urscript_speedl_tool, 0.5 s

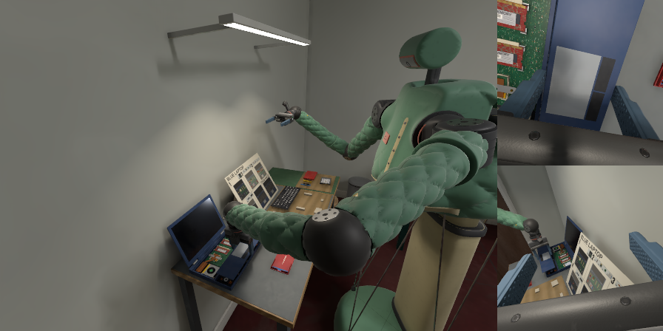R 143 296 1374, -73 14 -67, -68 -2 73, 110. L -68 702 760, 7 99 13, 89 0 -45, 78. Base. Camera 771, -2 38 92, 100 6 0

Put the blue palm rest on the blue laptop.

speedl(in_tool([-0.001, 0.001, -0.001, 0.00, 0.00, 0.00]), a=5) # right
rq_move(0) # right
speedl(in_tool([-0.013, -0.002, 0.045, 0.00, 0.00, 0.00]), a=5) # left
rq_move(95) # left
set_base([0.000, 0.000, 0.000])
